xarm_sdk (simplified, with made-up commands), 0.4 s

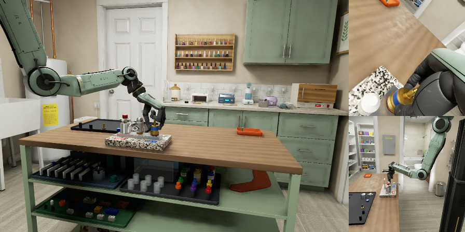R 563 -274 913, 0 0 -100, 40 -92 0, 15, tips 21 32 148, 20 80 150, 8 54 76, -13 52 68. Base. Camera -340 -804 1143, 89 42 -17, 43 -90 2
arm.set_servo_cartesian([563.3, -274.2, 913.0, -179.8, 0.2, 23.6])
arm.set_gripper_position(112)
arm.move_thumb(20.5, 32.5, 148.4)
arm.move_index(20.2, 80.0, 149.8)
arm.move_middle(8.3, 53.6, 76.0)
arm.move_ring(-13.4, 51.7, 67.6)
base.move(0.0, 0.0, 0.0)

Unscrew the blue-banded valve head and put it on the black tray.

arm.set_servo_cartesian([564.4, -274.7, 914.1, -179.8, -0.1, 50.8])
arm.set_gripper_position(2)
arm.move_thumb(20.4, 45.5, 145.2)
arm.move_index(22.1, 65.7, 146.1)
arm.move_middle(8.3, 52.9, 76.4)
arm.move_ring(-13.4, 52.1, 67.6)
base.move(0.1, 0.0, 0.0)
